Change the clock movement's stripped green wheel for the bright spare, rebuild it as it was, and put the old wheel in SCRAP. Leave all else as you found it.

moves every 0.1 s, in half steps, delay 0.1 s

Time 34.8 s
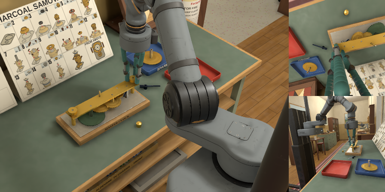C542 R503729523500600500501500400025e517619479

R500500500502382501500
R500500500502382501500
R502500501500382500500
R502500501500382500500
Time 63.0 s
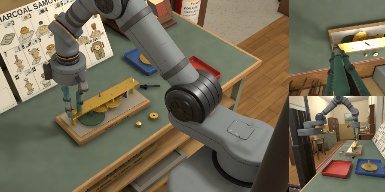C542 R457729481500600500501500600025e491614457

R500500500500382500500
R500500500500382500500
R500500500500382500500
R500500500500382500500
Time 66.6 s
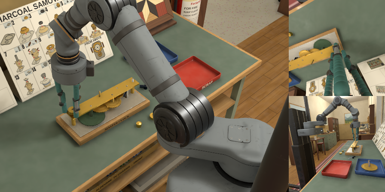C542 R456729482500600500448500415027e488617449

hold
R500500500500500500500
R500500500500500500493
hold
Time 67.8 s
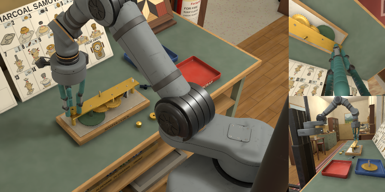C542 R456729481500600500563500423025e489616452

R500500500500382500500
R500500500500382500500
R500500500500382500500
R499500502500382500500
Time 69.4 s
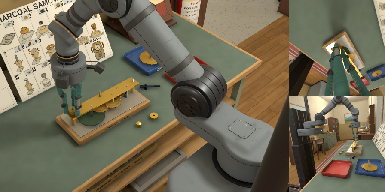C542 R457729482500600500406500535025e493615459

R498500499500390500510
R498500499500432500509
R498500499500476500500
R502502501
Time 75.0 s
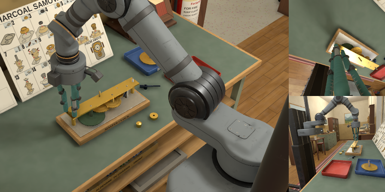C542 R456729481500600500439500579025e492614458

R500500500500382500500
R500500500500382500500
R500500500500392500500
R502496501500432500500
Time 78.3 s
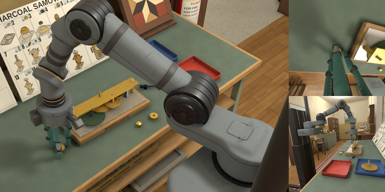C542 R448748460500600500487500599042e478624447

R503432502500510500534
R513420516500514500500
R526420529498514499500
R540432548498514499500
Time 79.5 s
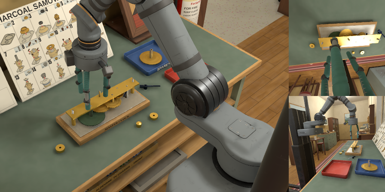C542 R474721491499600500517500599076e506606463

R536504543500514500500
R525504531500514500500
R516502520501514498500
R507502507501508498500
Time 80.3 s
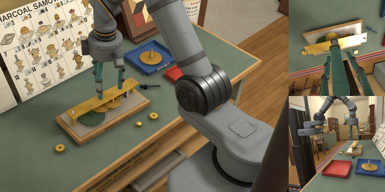C542 R482722501500600500530500595076e510607468

R498512499
R501524498
R500534500
R500540500
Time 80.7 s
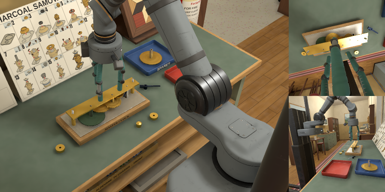C542 R481726500500600500530500595076e508610470

R500532500
R500522500
R500510500
R500504500500502500478
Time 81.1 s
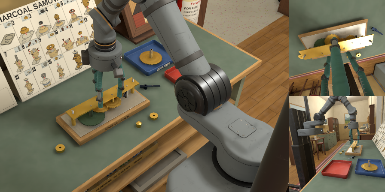C542 R481731500500600500530500595076e506613472

hold
hold
R500500500
hold
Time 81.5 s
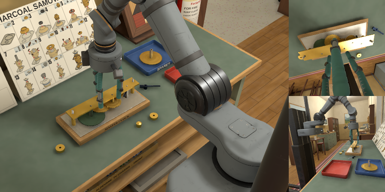C542 R481732500500600500531500595061e506613472

hold
hold
hold
R500498500500500500490
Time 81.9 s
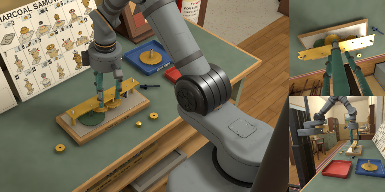C542 R481732500500600500531500595060e506613472

R500492500
R500476500
R500460500
R500446500
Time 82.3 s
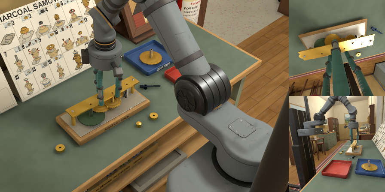C542 R481726500500600500531500595060e508610470

R498438496
R491458474e502474465
R484488448
R476512428
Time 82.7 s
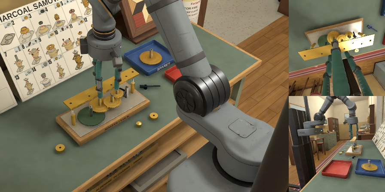C542 R480720495500600500531500595060e509605463

R473522422500498500500
R474528423
R474530423
R474532423
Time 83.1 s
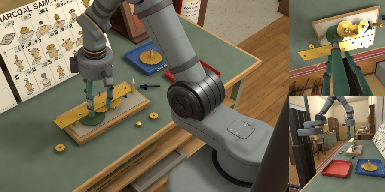C542 R474726478500600500531500595060e501605455

R474532423
R476532424
R476534424
R476536424
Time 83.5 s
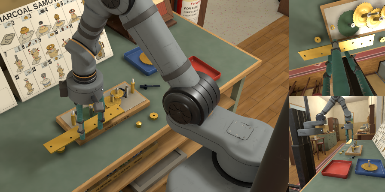C542 R468735459500600500531500595060e492608447

R476538424
R477538427500500500500
R477538430
R479534441
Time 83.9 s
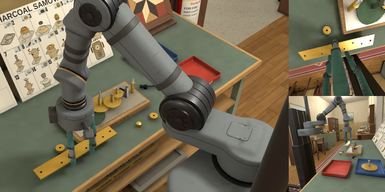C542 R463744444500600500531500595060e481613438

R483528453
R490524472
R496520488
R499516497
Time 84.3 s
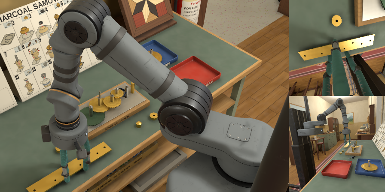C542 R461750438500600500531500595060e475619433

R500510500
hold
hold
hold
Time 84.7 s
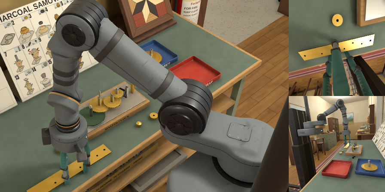C542 R461751438500600500531500595060e475620433

hold
R500502500500500500516
hold
hold
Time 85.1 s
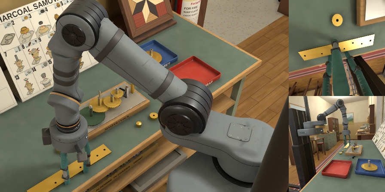C542 R461751438500600500531500595065e474620434

R500498500
R502484501
R502468504500502500460
R510454521500506500460
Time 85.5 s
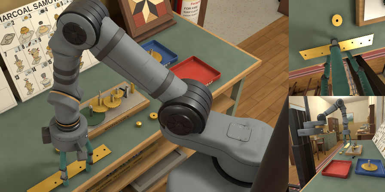C542 R461746439500600500531500595075e477617433

R516444544500510500460
R527444568498510499460
R534448583498510499460
R536454591500510500468
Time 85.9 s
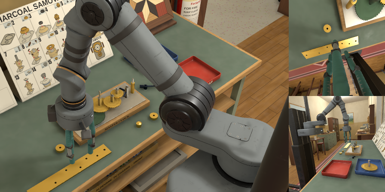C542 R467734454500600500539500592043e488608441

R536458594501510498500
R538462595501510498500
R538466595500510500500
R537470596500510500500
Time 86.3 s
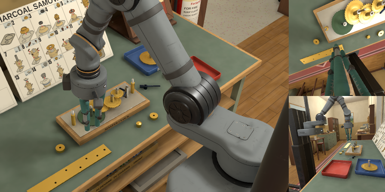C542 R474727472500600500545500590024e500604452

R538474598500510500500
R538478598501510498500
R538484598501510498500
R537490599500510500500
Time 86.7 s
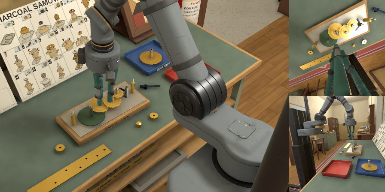C542 R482722494500600500551500586024e509605464

R537498596502510501500
R532512582502510501500
R525524560500510500500
R513530538501510498500
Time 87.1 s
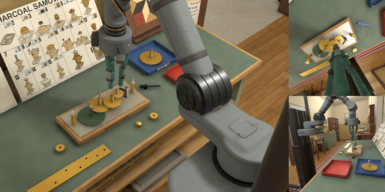C542 R489724511500600499558501582024e514611476

R505528518503510499500
R499516504
R500504500
hold
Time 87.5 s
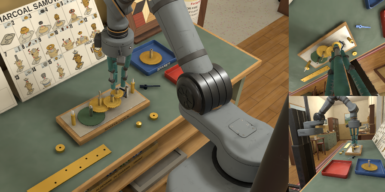C542 R490728514500600500561500579024e513614478

hold
R500516500
R500532500
R500536500
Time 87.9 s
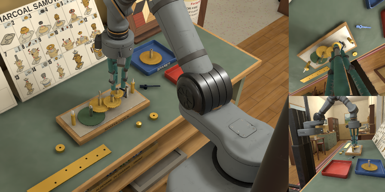C542 R490732514500600500561500579024e512615479

R500530500500500500484
R500518500
hold
R500500500
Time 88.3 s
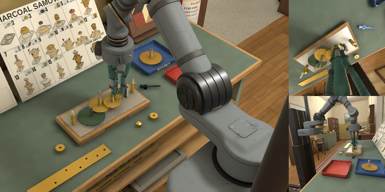C542 R490736514500600500561500579012e511618481

hold
hold
hold
R499500502500500500496
hold
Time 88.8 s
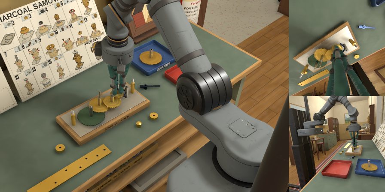C542 R490736514500600500561500579011e511618481

hold
R500496500
R500490500
R500476500
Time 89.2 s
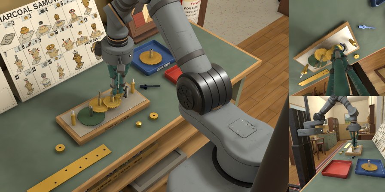C542 R490734514500600500561500579011e512617480

R500460500
R500438500
R500422500
R500420500
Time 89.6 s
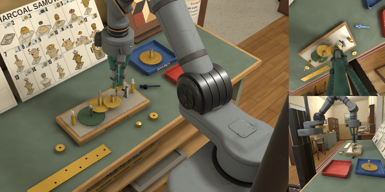C542 R490722514500600500561500579011e515611476

R504430501
R527468506500500500500
R550508512
R572536519
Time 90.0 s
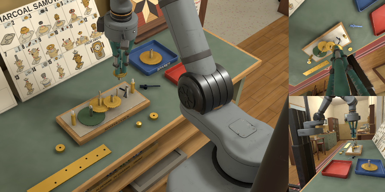C542 R496715515500600500561500579011e520606474

R582548521
R585556520
R583560519
R579562519
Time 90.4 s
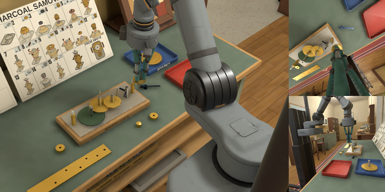C542 R516728520500600500561500579011e529609482

R573560517
R554554512
R538544508
R519534503
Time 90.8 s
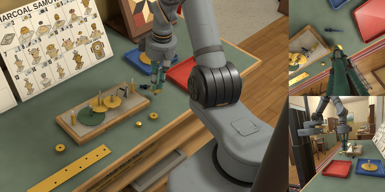C542 R526739523500600500561500579011e535616491

R509526501
R502518501
R500512500
hold
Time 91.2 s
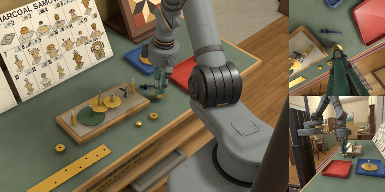C542 R527743523500600500561500579011e535619493

hold
hold
R500500500500500500513
hold
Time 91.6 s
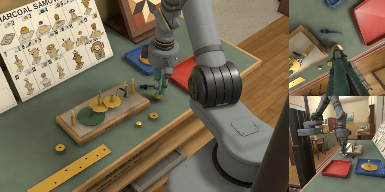C542 R527743523500600500561500579014e535619493

hold
R500496500
R500484500
R498470499
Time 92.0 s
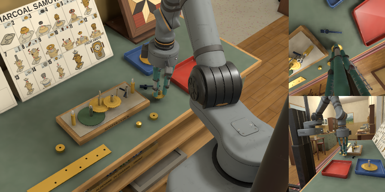C542 R527741523500600500561500579024e535618492

R489454495
R475444491
R450450478
R424464466
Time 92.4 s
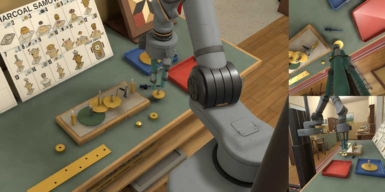C542 R521731520499600501561500579024e533611486

R407478460
R404488460
R406494461
R413498464
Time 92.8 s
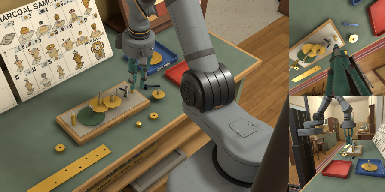C542 R501728512500600500561500579024e520609477

R427500468
R442502476
R459502482
R474502488
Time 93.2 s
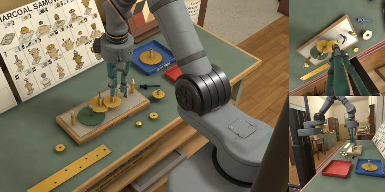C542 R488728506500600500561500579024e511611473

R489500495
hold
hold
hold
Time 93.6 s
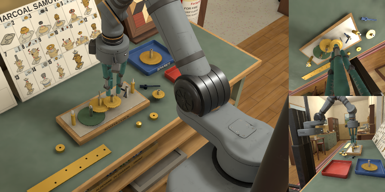C542 R486728505500600500561500579024e510611473

R500510500
R500522500
R500532500
R500536500
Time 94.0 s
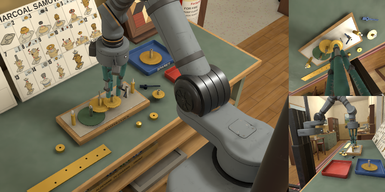C542 R487733505500600500561500579024e509613474

R500530500
R500520500500500500485
R500510500
R500504500
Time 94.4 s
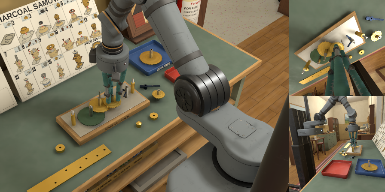C542 R486737505500600500561500579017e508616476

R500502500
R500500500500500500495
hold
hold
